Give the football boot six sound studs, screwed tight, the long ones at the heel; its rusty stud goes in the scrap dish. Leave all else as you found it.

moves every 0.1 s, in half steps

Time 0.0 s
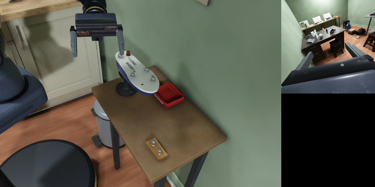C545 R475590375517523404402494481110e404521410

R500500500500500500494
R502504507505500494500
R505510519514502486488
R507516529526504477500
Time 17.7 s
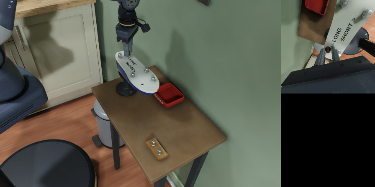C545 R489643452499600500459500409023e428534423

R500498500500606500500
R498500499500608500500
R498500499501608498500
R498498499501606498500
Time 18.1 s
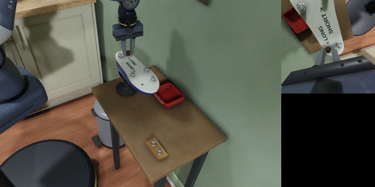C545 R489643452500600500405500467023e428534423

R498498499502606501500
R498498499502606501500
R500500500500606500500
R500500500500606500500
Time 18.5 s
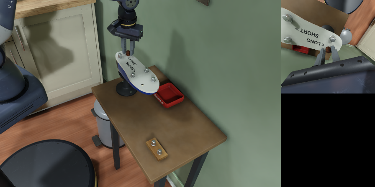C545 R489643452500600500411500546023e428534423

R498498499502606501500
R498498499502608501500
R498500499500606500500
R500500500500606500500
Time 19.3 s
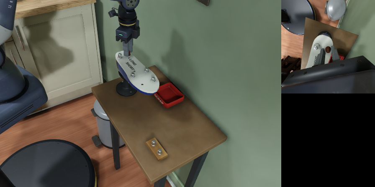C545 R489643452500600500549500587023e428534423

R498498499500606500500
R498498499500604500500
R498498499500606500500
R500498500502608501500
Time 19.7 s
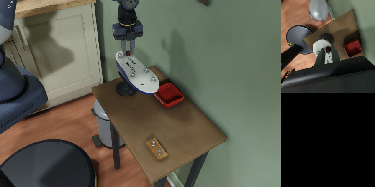C545 R489643452500600500597500525023e428534423

R500500500502606501500
R498500499500606500500
R498498499500598500500
R498498499500562500500
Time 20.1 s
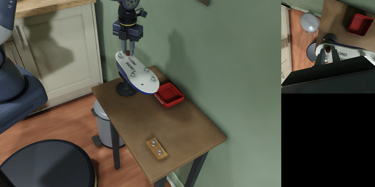C545 R489643452499600500586501450023e428534423

R498500499500522500500
hold
hold
R500498500500500500477
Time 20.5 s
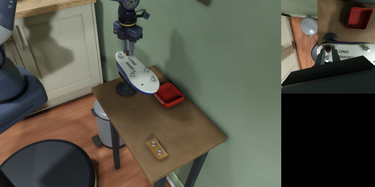C545 R489643452499600500581501441023e428534423

hold
hold
hold
R498500499500492500500
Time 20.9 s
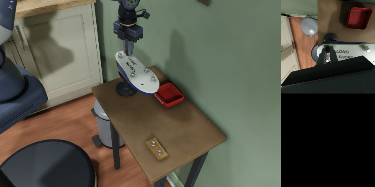C545 R489643452499600500581501441014e428534423

R498500499500454500500
R498498499500414500500
R498498499500398500500
R498498499500396497500
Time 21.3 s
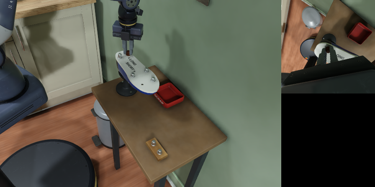C545 R489643452499600500600501491014e428534423

R498498499500394497500
R498498499500394500500
R498498499500394500500
R500498497498394499500
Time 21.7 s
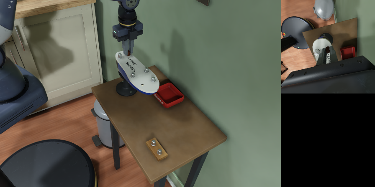C545 R489643452500600500575500566014e428534423

R500498497498394499500
R500498497500392500500
R498498499500394500500
R498498499498396499500
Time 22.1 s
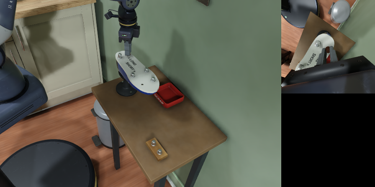C545 R489643452499600500506500600014e428534423

R500498500498392499500
R500498500500392500500
R500498500500394500500
R500498500500394497500
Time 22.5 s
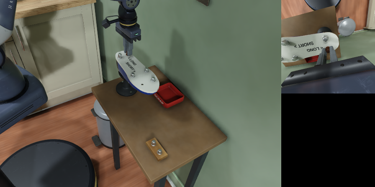C545 R489643452499600500432499573014e428534423

R500498500500392497500
R500498500500390500500
R500498500500392500500
R498498499501394498500
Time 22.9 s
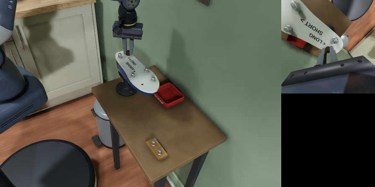C545 R489643452499600500400499501014e428534423

R498496499501396498500
R498496499498392499500
R498496499498392499500
R498496499500392500500
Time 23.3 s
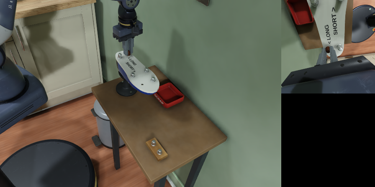C545 R489643452500600500430499429014e428534423

R498494499500394500500
R498494499501402498500
R498494499501440498500
R498494499500478500500
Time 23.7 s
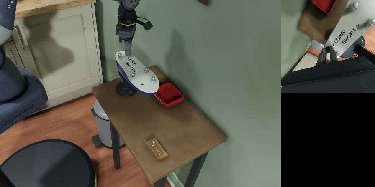C545 R490643452500600500488500401014e428534423

hold
hold
R498498499
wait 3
R498498499500500500510
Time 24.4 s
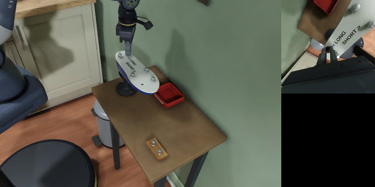C545 R490643452499600500490500400014e428534423

R498498499500500500509
hold
hold
R498500499500502500500
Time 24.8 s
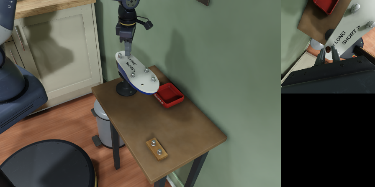C545 R489643452499600500490500400023e428534423

R498498499500538500500
R498496499500580500500
R498496499500602500500
R498498499500604500500
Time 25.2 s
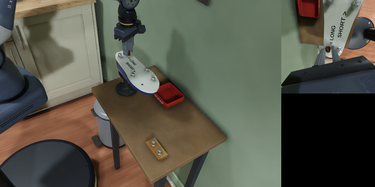C545 R489642452500600500436500423023e428534423

R500500500500606500500
R500500500500606500500
R498500499500606500500
R498498499500604500500
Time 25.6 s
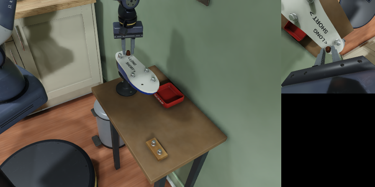C545 R489643452500600500400500492023e428534423

R498498499503606500500
R498500499503608500500
R498500499500606500500
R500500500500608500500
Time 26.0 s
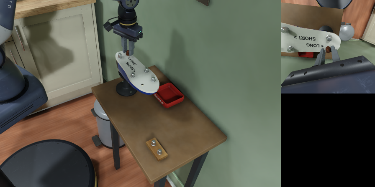C545 R489643452500600500425500567023e428534423

R500498500500608500500
R498498499502606501500
R498500499502608501500
R498500499500608500500
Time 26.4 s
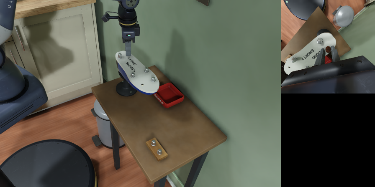C545 R489643452500600500496500600023e428534423

R500500500500606500500
R500498500500608500500
R498500499502608501500
R498500499501604498500
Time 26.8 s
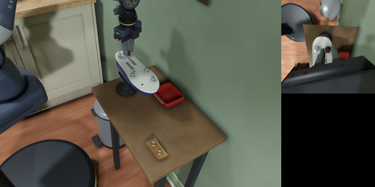C545 R489643452499600500569500572023e428534423

R498500499500608500500
R497498500500608500500
R498500499500604500500
R498500499501604498500
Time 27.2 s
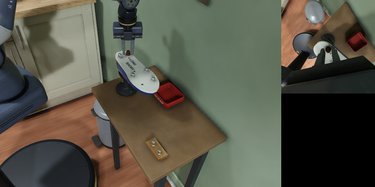C545 R489643452500600500600500500023e428534423

R500500500501606498500
R500498500502604501500
R500498500502570501500
R498498499500530500500
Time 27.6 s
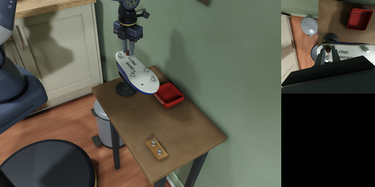C545 R489643452499600500581501442023e428534423

hold
hold
R498500499500500500477
hold
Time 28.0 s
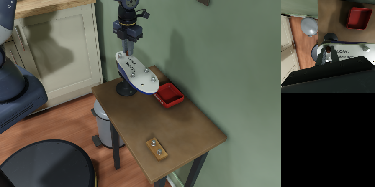C545 R489643452500600500581500441016e428534423

hold
hold
R498498499500496500500
R498498499500462500500
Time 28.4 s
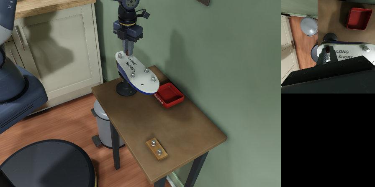C545 R489643452500600500583500445014e428534423

R498498499500422500500
R498498499500398500500
R498498499500396500500
R498498499500396500500
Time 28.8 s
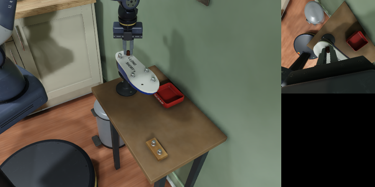C545 R489643452499600500600501506014e428534423

R498498499500392500500
R498498499500392500500
R498498499500392500500
R498498499498392499500
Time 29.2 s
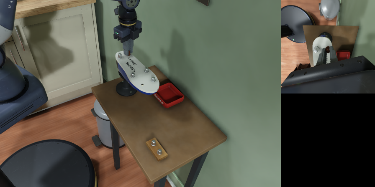C545 R489643452499600500556500583014e428534423

R498498499500392497500
R498498499500394500500
R498498499500392500500
R498498499500394500500
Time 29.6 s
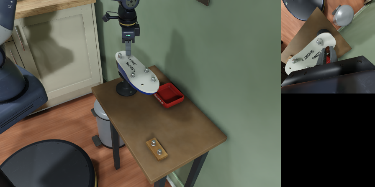C545 R489643452500600500480500598014e428534423

R498498499500392500500
R498498499498392499500
R498498499498392499500
R498498499500394500500
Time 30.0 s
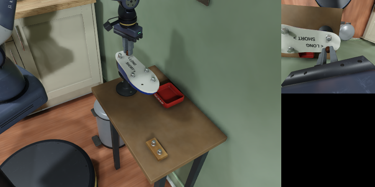C545 R489643452500600500415500553014e428534423

R498498499500394500500
R498498499498392499500
R498498499498392499500
R498496499500394500500
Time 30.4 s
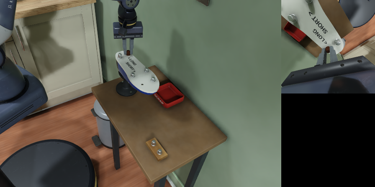C545 R489643452500600500403500475014e428534423

R498496499500394500500
R498496499498394499500
R498494499498392499500
R498494499500392500500
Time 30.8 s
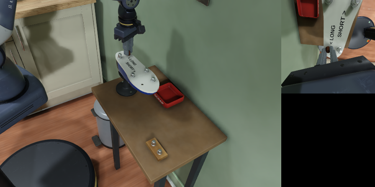C545 R489643452499600500442499418014e428534423

R498494499501396498500
R498494499501428498500
R498494499500472500500
hold
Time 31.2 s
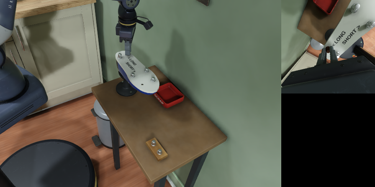C545 R489643452499600500490500400014e428534423

hold
R498498499
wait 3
R498498499500500500510
R498498499500500500509
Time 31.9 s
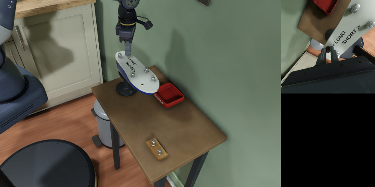C545 R489643452499600500490500400022e428534423

hold
hold
R498500499500510500500
R498498499500548500500
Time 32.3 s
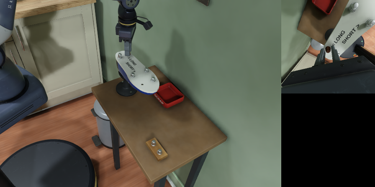C545 R489643452499600500483500401023e428534423

R500496500500586500500
R500496500500606500500
R498498499500606500500
R498498499500608500500
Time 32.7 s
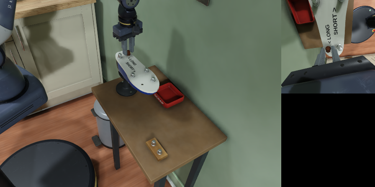C545 R489642452500600500425500434023e428534423

R498500499500604500500
R498500499500608500500
R498500499502608501500
R500498500503608500500
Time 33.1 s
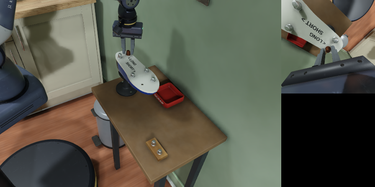C545 R489642452499600500402499518023e428534423

R500500500500606500500
R498500499500608500500
R498500499500606500500
R498498499500608500500
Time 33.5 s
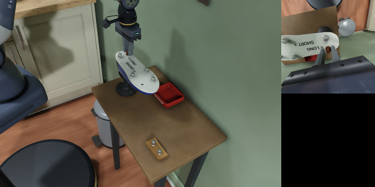C545 R489642452500600500436500577023e428534423

R500498500500608500500
R498500499502606501500
R498500499503606500500
R498500499500606500500
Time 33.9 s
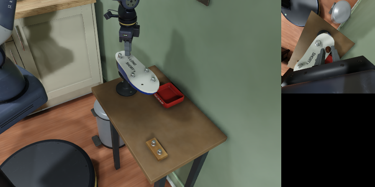C545 R489643452500600500522500598023e428534423

R498498499500608500500
R500500500500606500500
R500500500500606500500
R498500499500608500500
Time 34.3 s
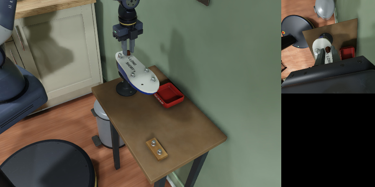C545 R490643452500600500586501551023e428534423

R498498499501606498500
R498498499501606498500
R498500499502604501500
R500500500502608501500
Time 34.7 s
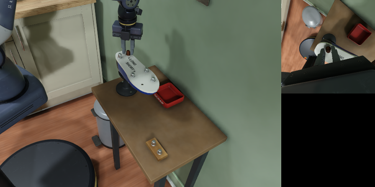C545 R489643452499600500597501474023e428534423

R500500500500596500500
R498498499500556500500
R498498499500520500500
hold
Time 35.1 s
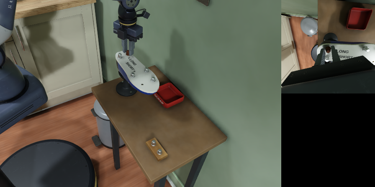C545 R489643452499600500581500441023e428534423

hold
R498500499500498500477
hold
hold
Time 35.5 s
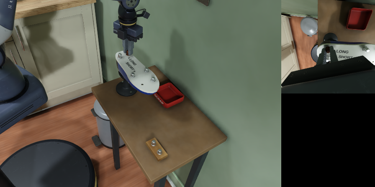C545 R489643452499600500581500442014e428534423

hold
R498498499500490500500
R498498499500450500500
R498498499500412500500
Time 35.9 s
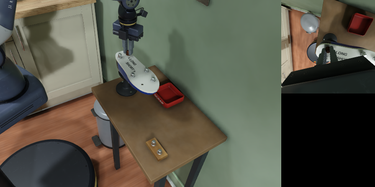C545 R489643452499600500593501464014e428534423

R498498499500396500500
R498498499500392500500
R498498499501392498500
R498498499501394498500
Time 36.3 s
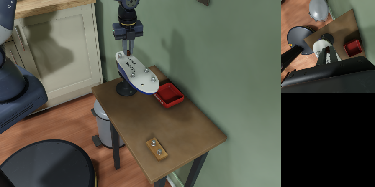C545 R489643452500600500590500543014e428534423

R498498499498392499500
R498498499498394499500
R498498499500392500500
R498498499500394500500
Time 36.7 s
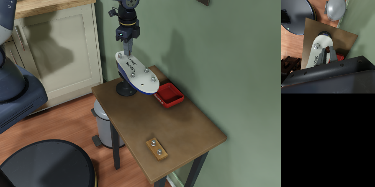C545 R489643452499600500531500595014e428534423

R500498500500394500500
R500498500500390500500
R500498500501392498500
R500498500501392498500
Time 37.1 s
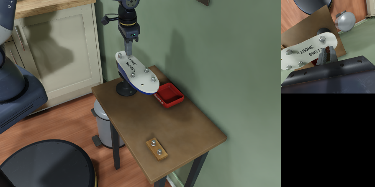C545 R489643452499600500453499588014e428534423

R500498500498390499500
R500498500498390499500
R500498500501392498500
R500498500501392498500
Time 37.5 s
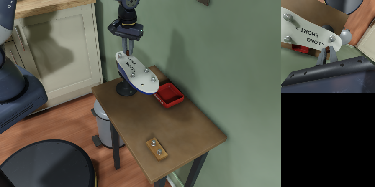C545 R489643452499600500403499525014e428534423

R500498500498392499500
R499496502498392499500
R499496502500392500500
R497496500501392498500
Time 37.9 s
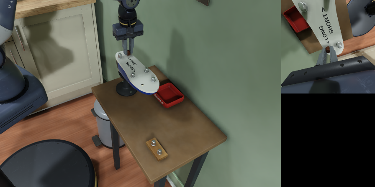C545 R489643452499600500415499447014e428534423

R498496499501394498500
R498494499500392500500
R497494500500392500500
R497494500500402500500
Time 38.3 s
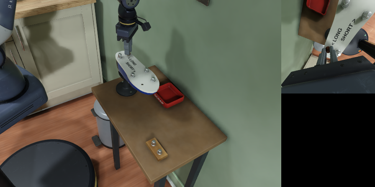C545 R489642452499600500479500402014e428534423

R498498499500442500500
hold
hold
R498496499
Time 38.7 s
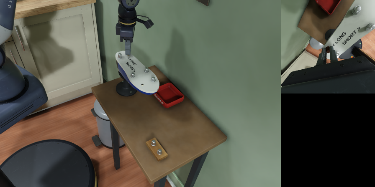C545 R489642452499600500495500400014e428534423

R498478499
R507460498500500497500
R537460489503504487500
R569468479506508477500
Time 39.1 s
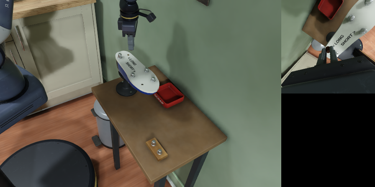C545 R495635451506600502493502400014e426532422

R587478476509510466500
R593486475512512460500
R597496473513514465500
R599510470514516473500
